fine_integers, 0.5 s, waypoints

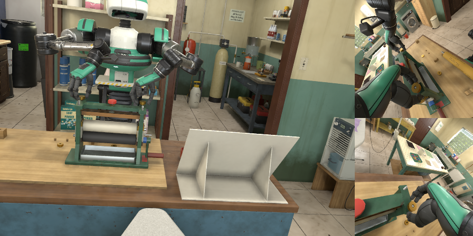R 547 -128 281, 1 -1 -100, 73 -69 1, 33, tips 14 23 124, 23 71 125, 6 70 125, -10 40 59, -21 40 54. L 545 121 280, 0 0 -100, 3 100 0, 33, tips 16 -22 125, 24 -71 125, 6 -70 125, -10 -41 59, -22 -41 53. Base. Camera 1789 88 630, -94 14 -31, 11 99 12
54675,-12835,28080,28728,12407,117,3266,1443,2278,12377,2346,7054,12511,591,7035,12498,-960,3982,5945,-2138,3983,5389,54544,12072,28048,484,31387,-59,3323,1592,-2234,12467,2406,-7067,12535,616,-7047,12514,-962,-4083,5866,-2173,-4112,5266,0,0,0

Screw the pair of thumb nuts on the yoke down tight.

54747,-12842,27961,25388,18281,3,3760,1493,1977,12372,2348,7253,12509,589,7385,12503,-955,4009,6485,-2148,3901,5706,54556,12021,27985,-6272,30778,-25,3787,1549,-2018,12466,2406,-7349,12535,615,-7249,12513,-961,-4002,6308,-2083,-3887,5842,-6,-6,-2
